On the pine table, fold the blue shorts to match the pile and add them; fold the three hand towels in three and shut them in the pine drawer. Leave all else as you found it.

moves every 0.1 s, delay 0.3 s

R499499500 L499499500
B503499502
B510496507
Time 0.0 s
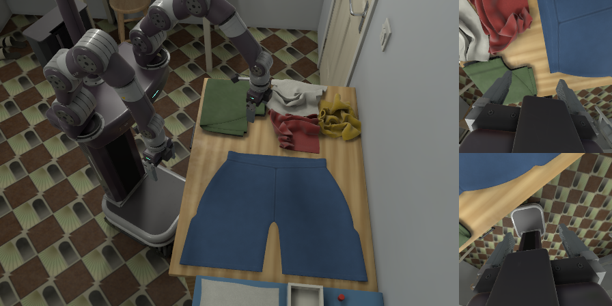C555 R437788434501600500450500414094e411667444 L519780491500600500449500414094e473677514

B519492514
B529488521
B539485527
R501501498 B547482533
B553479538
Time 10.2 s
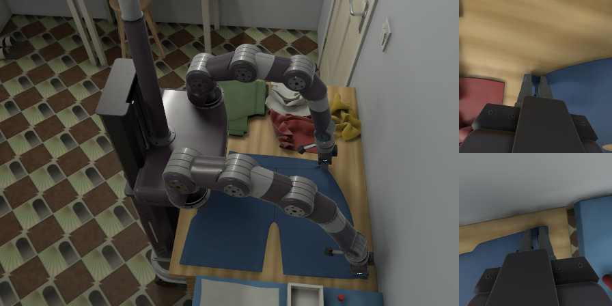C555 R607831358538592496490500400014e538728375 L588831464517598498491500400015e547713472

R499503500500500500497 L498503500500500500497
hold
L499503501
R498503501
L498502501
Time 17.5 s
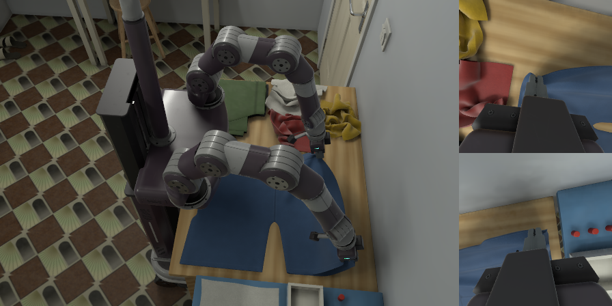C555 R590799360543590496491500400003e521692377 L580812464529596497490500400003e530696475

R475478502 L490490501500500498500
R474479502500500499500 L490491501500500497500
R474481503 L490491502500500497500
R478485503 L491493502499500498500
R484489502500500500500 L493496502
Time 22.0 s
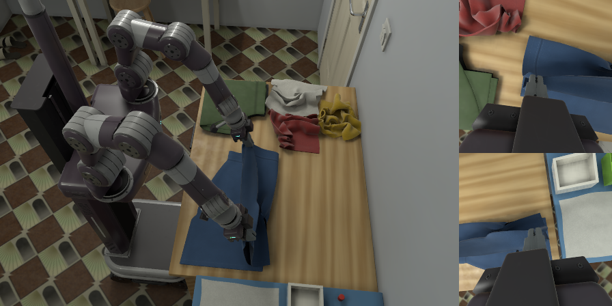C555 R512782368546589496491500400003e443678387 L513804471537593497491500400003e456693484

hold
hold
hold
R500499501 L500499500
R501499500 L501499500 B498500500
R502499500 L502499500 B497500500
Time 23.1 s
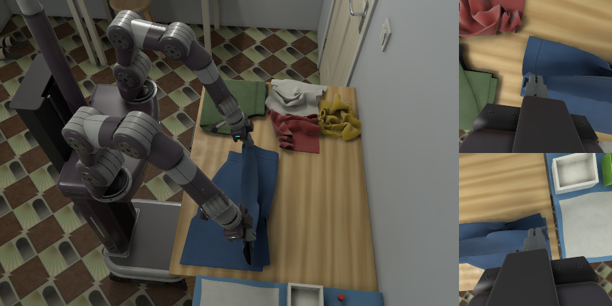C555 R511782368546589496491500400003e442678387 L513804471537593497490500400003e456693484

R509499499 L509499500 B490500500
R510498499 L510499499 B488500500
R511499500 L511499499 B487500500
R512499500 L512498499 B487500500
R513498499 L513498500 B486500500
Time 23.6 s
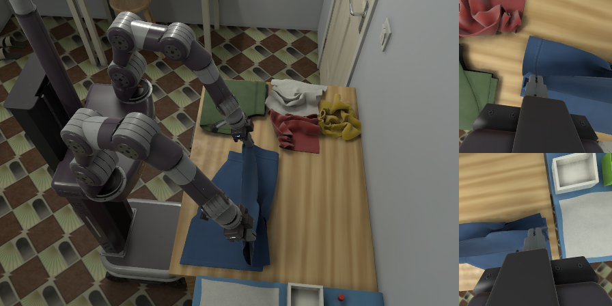C555 R512782368546589496491500400003e441679387 L513805471537593497490500400003e456693484

R514499499 L514499500 B485500500
R514499499 L514499499 B484500501
R514498499 L515499499 B484500501
R515498499 L515499500 B483500500
R516499499 L516499500 B483500500
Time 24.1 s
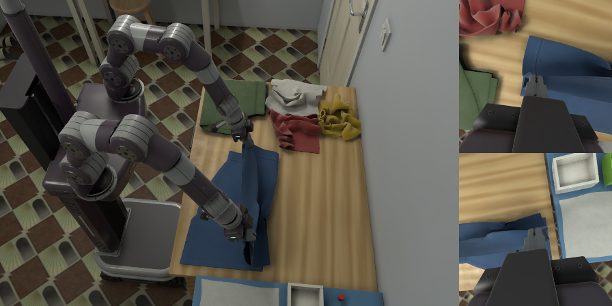C555 R512782368546589496491500400003e440680387 L513804471537593497491500400003e455693483

R516499499 L517499499 B483500500
R516498499 L516499499 B483500500
R516499499 L517498499 B482500500
R516498499 L516498499 B482500500
R515498499 L516499499 B483500500
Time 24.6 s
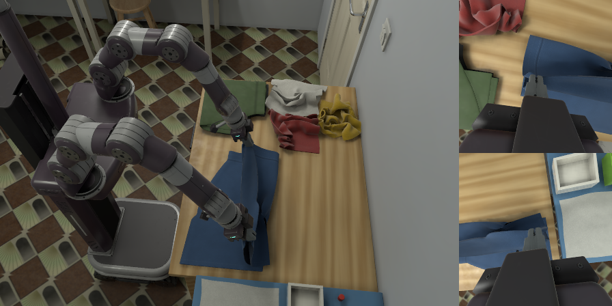C555 R512782368545589496491501400003e437683387 L513805471537593497491500400003e453694483

R515498499 L516499499 B483500500
R516499499 L516499500 B483500500
R516499499 L515499500 B483500500
R514499499 L514498500 B484500500
R513498499 L514499499 B485500500
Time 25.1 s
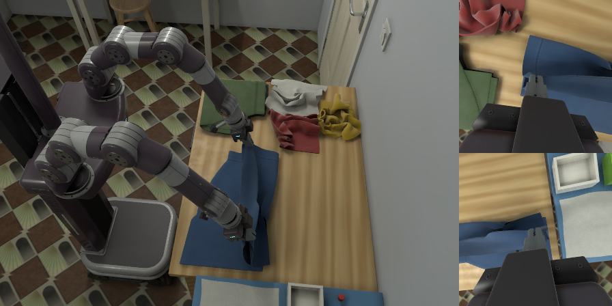C555 R511782368546589496491501400003e432688387 L513805471536593497491500400003e449697484

R513498499 L513499499 B486500501
R513499499 L512499500 B486500501
R511499500 L512499500 B487500500
R510498500 L510498500 B488500500
R509498500 L509498500 B490500500
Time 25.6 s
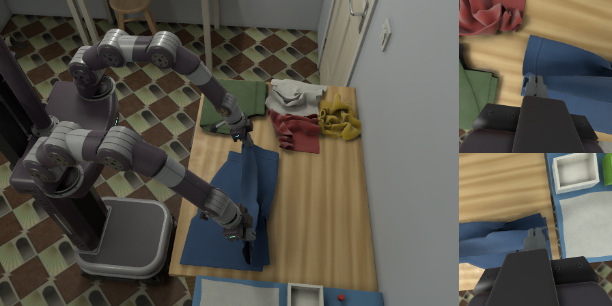C555 R511782368545589497491501400003e429693388 L513805472537593497491500400003e444702485

R508499499 L508499500 B490500500
R508499499 L508500500 B492500500
R506499500 L506499500 B493500500
R505498500 L505499500 B494500500
R503499500 L503499500 B495500500
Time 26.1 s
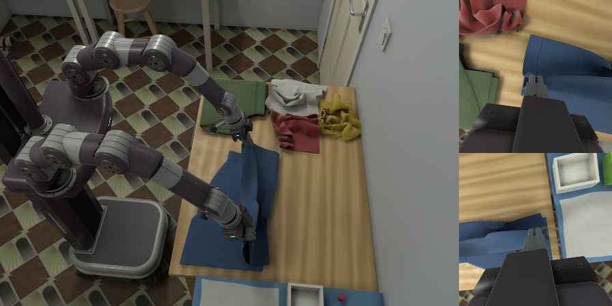C555 R511782368546589497491501400003e426697388 L513805472537593497491500400003e440705485

R501499500 L502498500 B496500500
hold
R500499500
hold
hold
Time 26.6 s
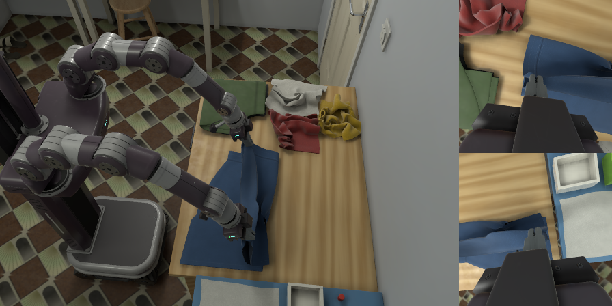C555 R511782369546589496491501400003e425698388 L512804472537593496491500400003e439707485

L499499501
hold
R498498501
hold
hold
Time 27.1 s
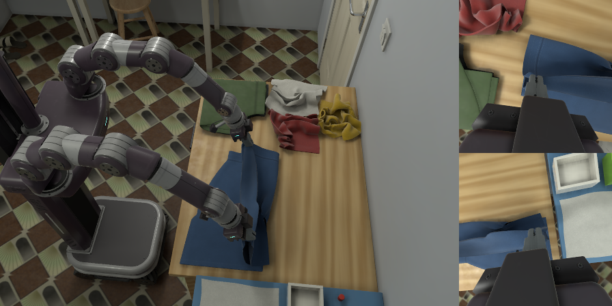C555 R511782368546589496491501400003e425698388 L513804472537593496491500400003e439707485

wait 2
R493500501499501498500 L498500500499501498500
R487502501497503496500 L497501500499502497500
R479505501495506494500 L495502500498502495500
R473508501495507492500 L494502501497503493500
R471510502495505490500 L493503501497503491500
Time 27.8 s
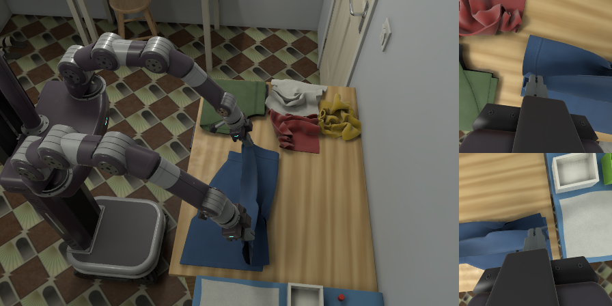C555 R509783369548587494489499401003e423696389 L512805471539592495489499401003e438706486

R471511502496504488500 L493504501497502490500
R471513502497502487500 L493504500497501489500
R471514501497501487500 L493503500498500488500
R472515502497502487500 L493503500498500488500
R473515502497502487500e495516500 L493503501498501488500e500503500
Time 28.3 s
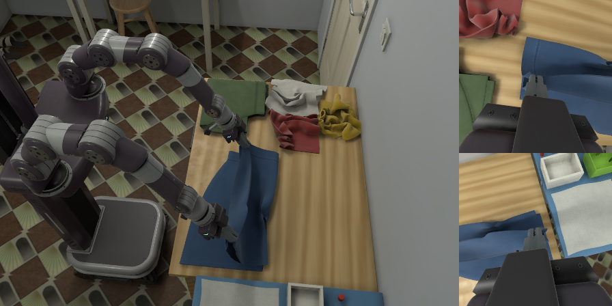C555 R495789369563576483480495402003e417690391 L510807472553584489485496401003e437704487

R475516502497502487500 L493504501498501488500
R477516502496502487500 L493505501498501489500
R478518502497502488500 L493505501498500489500
R478520502497501489500 L493506501498500490500
R479521502497501490500 L493507501498500490500
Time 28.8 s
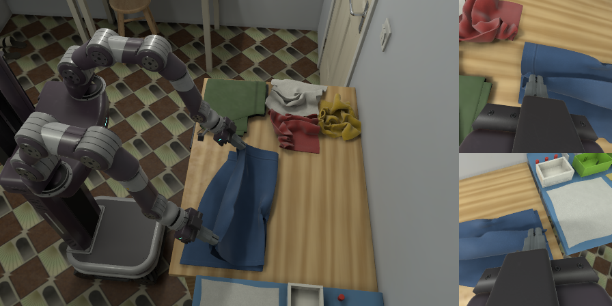C555 R482797371578558477476494403003e415698390 L506810471569571486483496401003e436707486

R479521502497501490500 L493507501498501490500
R480522502497501489500 L493507501498501490500
R481524502497501489500 L493507501498500490500
R482525501498502490500 L493508501498500490500
R483525501498502490500 L493509501498500491500
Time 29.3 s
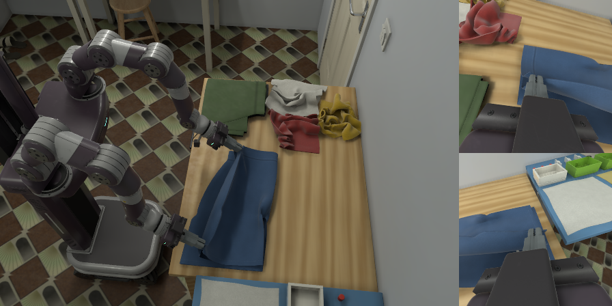C555 R471809372587541473473495404003e417716389 L503814472580557483482496402003e437715486

R487520501498501492500 L495507502499500492500
R491514501498500494500 L497504501499500494500
R495507501 L497502501
L498500501500500499500
L499499501
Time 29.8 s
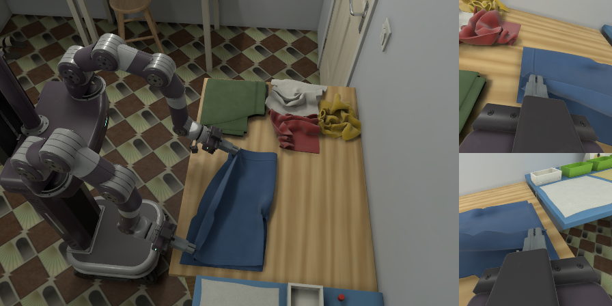C555 R464820372592527470471496405003e416737388 L501818472588545481481496402003e437724486

R499499500
hold
R499500500500501500510 L500499501500500500510
R499501500500501499500 L499500501500500499500
R498501500500500498526 L499501501499500498534
R497501500 L498501500499500498500
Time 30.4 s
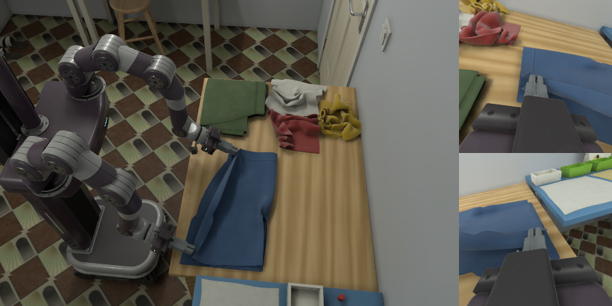C555 R464821372592526470470496405011e416738388 L501818472588544481481496402003e437725486

R493499502500501500507 L495498501500500499507e493502501
R484495504500501503500e500500503 L487495502500500501500e490494502
R477491506501500506506 L480492504500500503506
R476488507502500508500 L478490504501500505500
R480488507503500509500 L480489503501500506500
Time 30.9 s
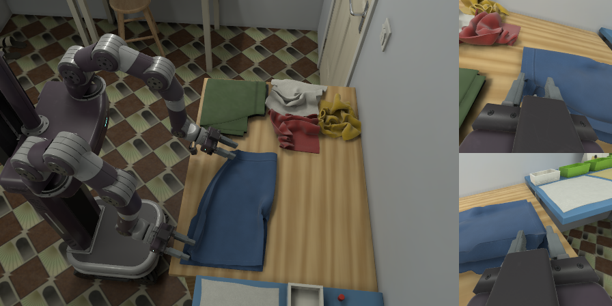C555 R460821373592526469469496405044e416738388 L498818472588543481481496402044e435726486

R487486506504500511500 L485486502502500508500
R493484504505500512500 L488485502502500510500
R496482504505500512500 L490484501502500511500
R496482503504500512500 L492484501502500510500
R497485503503499510500 L495486501502500508500
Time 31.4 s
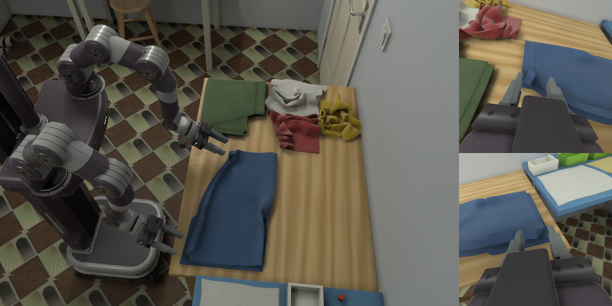C555 R452815376585544472470496405050e415722388 L489812474582554482481496402050e432713486

R499489502502499507500e492475503 L497489501501500506500e496488501
R500494501501500503500
hold
hold
hold
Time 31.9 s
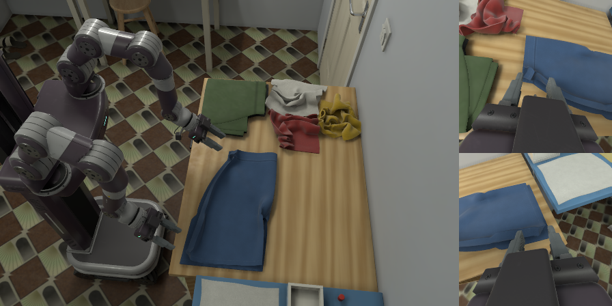C555 R451808377578557475471497404050e413707390 L487806474575564483482496402050e429702487

hold
R499499500
L498499500
hold
L499499500
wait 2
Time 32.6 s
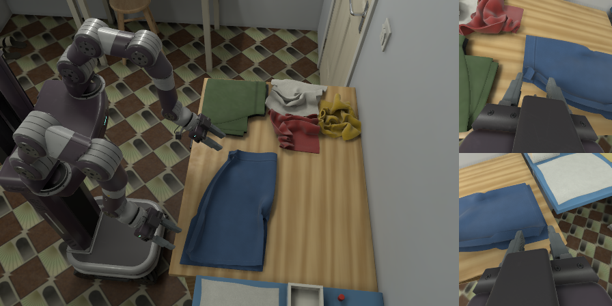C555 R451809377578557475471497404050e413707390 L486806474575564483482496402050e429702487

R504499503501499502503 L501499498501501502503
R509499505502499504510 L503499496501502503510
R515499508503498507500 L506500493502503505500
R520500512503497510508 L507501490503504507507
R522500512503496511500 L508502488503504508500
R522500512504496511507 L507503487503504508508
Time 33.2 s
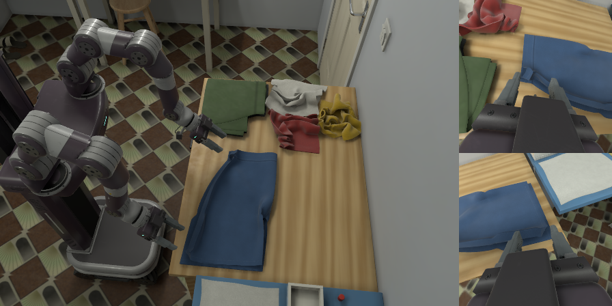C555 R455809379575562477473498404060e413704392 L488806472572567483480497402060e429701486

R521500511504497511500 L507504486504504508500
R520500511504497511506 L507504485504505508506
R519501510504497511500 L507505485503505509500
R519502509503497511500 L507505484503504509500
R520504509502497510500 L508506481503503508500
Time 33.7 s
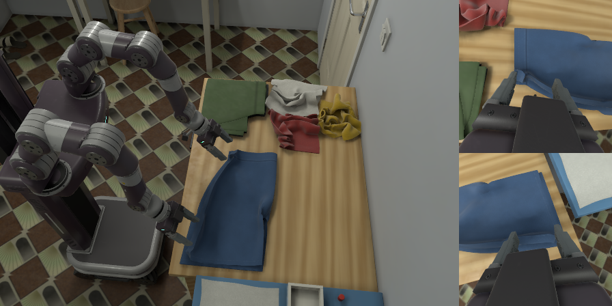C555 R467809385562577486479499402081e416697396 L493809465560578483472500404081e431700483

R521507510502497509505 L508509478503503508505
R521510510502498509500 L508511476503504508500
R520513508501498509503 L508512476503504508503
R516515507501498508500 L506514479503503508500
R511516506502498508500 L503516484502503508500
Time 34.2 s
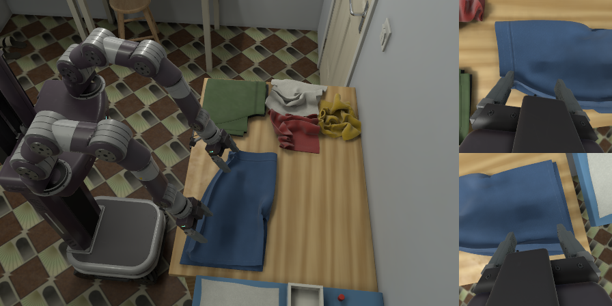C555 R478813389548588492484500401086e422699398 L497813455546588484466500406086e434706477

R505519504501498506500 L500520491502502506500
R500523502500499504500 L498523497501502504500
R497524501500500503500 L497523501501501502500
R496520501500500502500 L496521502501500502500
R491512502500500501500 L492513504
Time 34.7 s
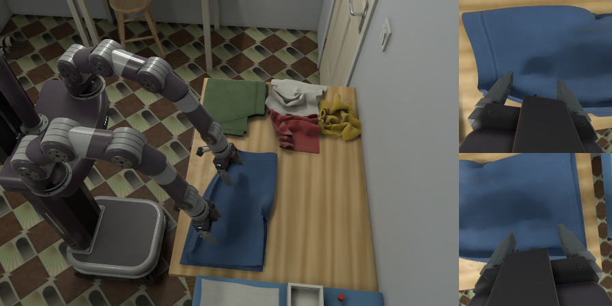C555 R483824391536593496487500401089e428709399 L499823447533593486462500408089e437718473

R485504503 L487504507
R477499504 L481499511
R472498505 L476499514
R470499506 L475499515
R471500506 L476499515
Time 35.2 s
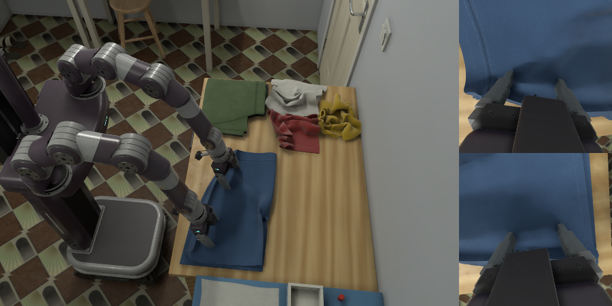C555 R478830392534594496487500401089e429712399 L494830450532594487461500408089e437720473

R471500506 L477500515
R471499505500499501500 L476499515500499500500
R472499505e500495501 L476499515
R474499505500499500497e503494501 L478499515499499500497
R478499505500499500496e501497502 L481499513e482501512
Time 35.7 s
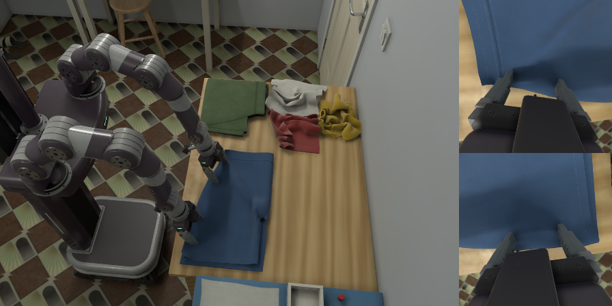C555 R463830395534594496487500401089e425708400 L482830457532594488462501407089e432714476

R483496504500499500497e497496502 L483497511500499501496e491495507
R488488503500499500500 L487489509501499501500
R491481502500499500497 L489483506
R495479502500499500500 L493480504500499500500
R497483501 L495484503
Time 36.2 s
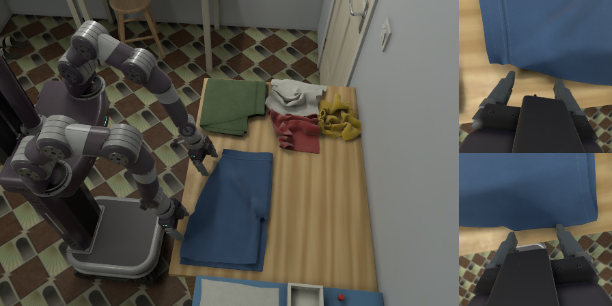C555 R452828397534594497489500401083e425705401 L473827463532594488464500407083e423713481

R499491501 L498491502
R499497500 L500496501500500501497
hold
L499500500
hold
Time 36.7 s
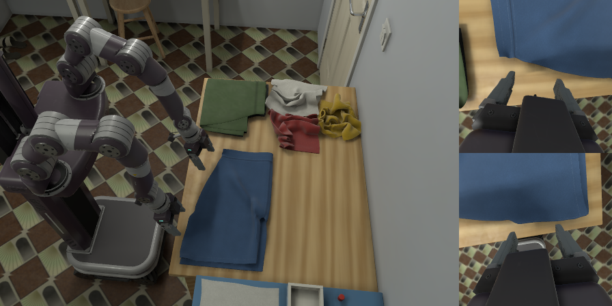C555 R451821398534594497490500400080e422698401 L472821464532594488464500407080e422706482

hold
hold
hold
hold
hold
R500499500
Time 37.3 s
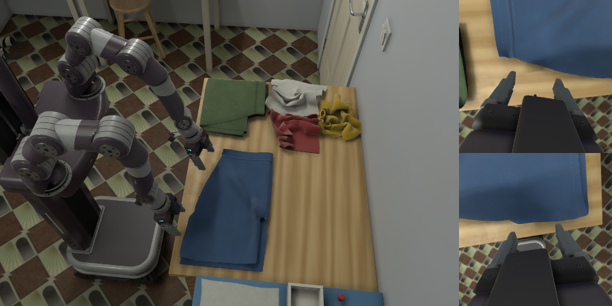C555 R451821398534594497490500400080e422698401 L472821464532594488464500407080e422706482

hold
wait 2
B503502500
B512506500
B525512500
B537519500
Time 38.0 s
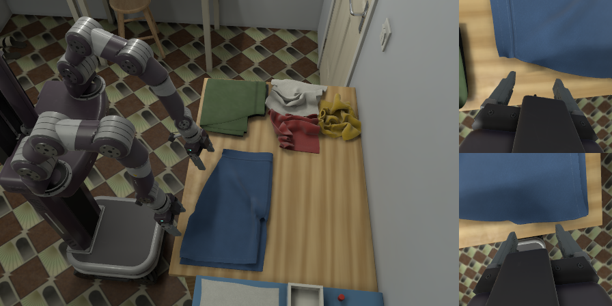C555 R451821398534594497490501400080e422698401 L472821464532594488464500407080e423706482

B546524499
B553527499
B556529500
B554528500
B549525499
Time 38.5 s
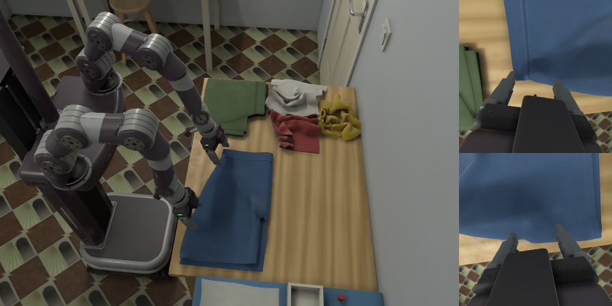C555 R472821406534594497490500401080e443698409 L493821472532594488464500407080e443706490

B541521499
B530516500
B518509500
hold
hold
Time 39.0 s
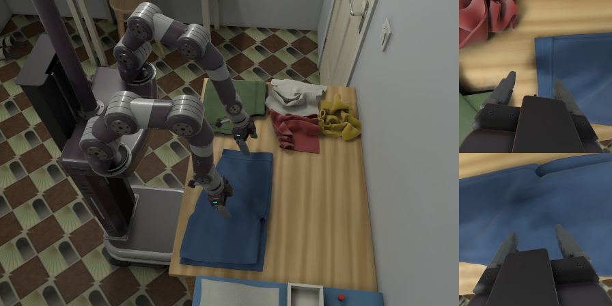C555 R497821416534594497490500401080e467698419 L518821482531594487464499407080e467706500

hold
hold
hold
hold
hold
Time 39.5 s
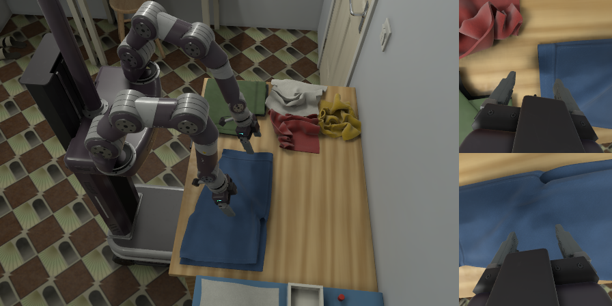C555 R498821416534594497490501401080e469698419 L519821482532594488464500407080e469706500

hold
R498497500500500501500 L500498500501503501500
R499496501500500503496 L502497500503507502495
R499494502501500505500 L504494499504511503500
R498492503501500506496 L504493499506514504495
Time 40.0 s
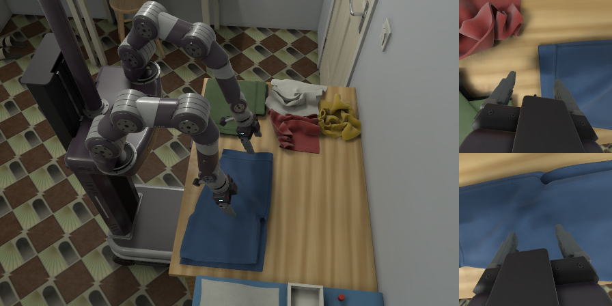C555 R498821416533594497490500401080e469698419 L519821482531594488463500407080e470705500

R497491503501500507500 L504493499506516505500
R497491505500499508497 L503494499506517505496
R497492506500499508500 L505493499507516504500
R497493507501500507497 L505494499507516504496
R497494507501500507500 L505494499507516504500
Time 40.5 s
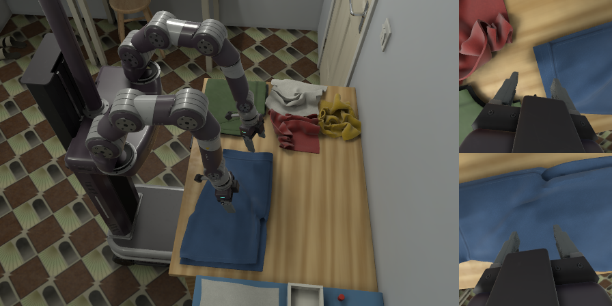C555 R498817418523597498490500400069e468693421 L522818482521597491440505420066e480700498

R497495508501500507500 L505495498506517504500
R498497508500500506500 L505497498505517504500
R497498509500500505496 L505498498504517503496
R497498511 L505499498503517502500
R497498513500500502500 L505499498502518502500
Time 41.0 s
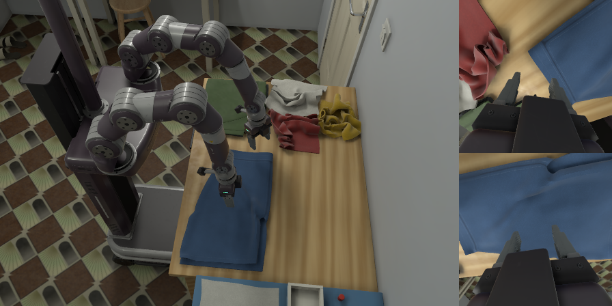C555 R496815421510599499490500400066e468691423 L524816481511599498418508443062e481701496

R497498514500500502500 L505498498501518502500
R497498516501500502496 L505498498501518502497
R497499517501500502500 L505499498501518502500
R498499518500500502500 L505499498501518502500
R498499519 L505499498501518501500
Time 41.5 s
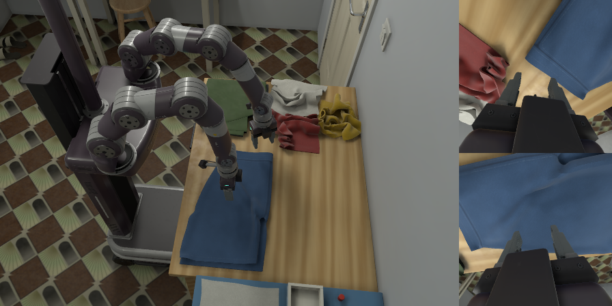C555 R495814428506600500490500400058e468691428 L528815480506600499404506472055e483704495

R498499519500500502496 L505499498501518501497
R498499519 L504499498501518502500
R498499519501500502500 L504499497501518502500
R499499519 L503499498501518502500
R500499519500500501497 L503498498500518501500
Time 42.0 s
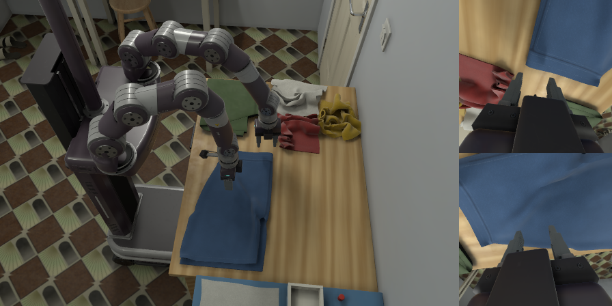C555 R495814438502600499490500400054e468692435 L531815479502600499400502506052e484708495

R500499518 L502499498500518500500
R499499518 L501500498500518500497
R499500518 L501500498499518500500
R500500519 L501500498499518499500
R500501519 L501500499499518499500
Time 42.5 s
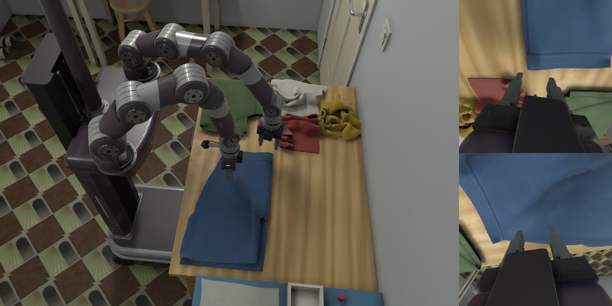C555 R495814448501600500490500400051e467692442 L532815478500600500408500538048e485710494

R500501519501500500497 L501500499499518500500
R501501519 L501500498499518500500
R501501519 L501500498499518499500
R500501518 L501500498499518499500
R500501518500500500500 L500501499499518500497
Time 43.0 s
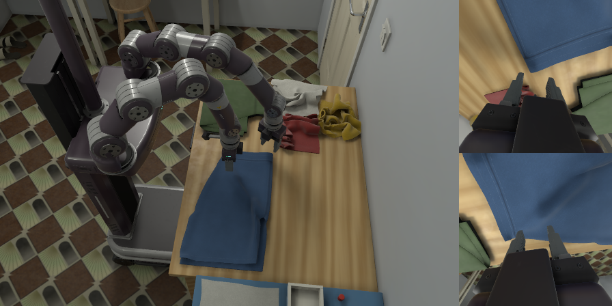C555 R496815458501600500490500400048e467694448 L533816477500600498425501567049e485711495

R500502518 L500501499500518500500
R501503517 L500501499499518499500
R501503516499500500500 L500501498499519499500
R501503516 L499502499499518499500
R501504515498500500500 L499503499499518499500
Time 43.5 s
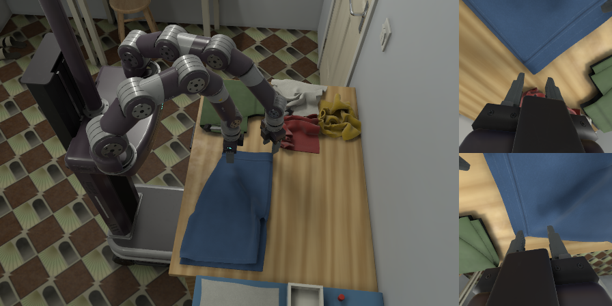C555 R496816467500600500490500400048e466697455 L534817476500600497452503587046e486713495

R502505514497500500500 L499504499498518499500
R502506513497500500500 L499505499498518499500
R503506513498499500500 L499506500498517499500
R502505510498499500500 L498505500499514499500
R501504507 L498503499499510499500
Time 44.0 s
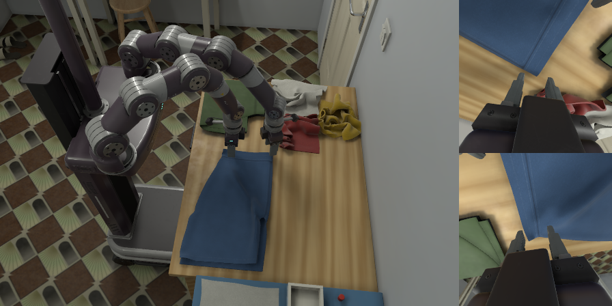C555 R497819475499600495490495401048e466702461 L534819475500600494484506598046e486714495

L499500499500505500500
hold
L499499500500500500500
hold
hold
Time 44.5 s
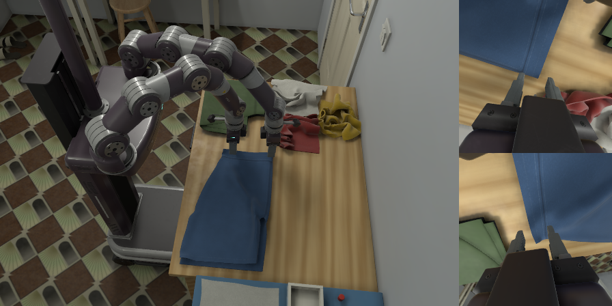C555 R499821479499600493491493401048e466705464 L534821475499600493499507600046e487716495

R499502498 L498501498
R499505497 L497504496
R499508495 L497507495
R499511494 L497509495
R499513496 L497508496
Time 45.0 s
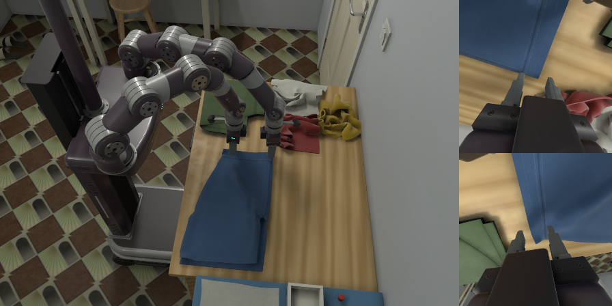C555 R498822478499600493491493401048e466706463 L534822475499600493499507600046e487717495

R499513498 L497505498
R499508499 L498501500
hold
hold
hold
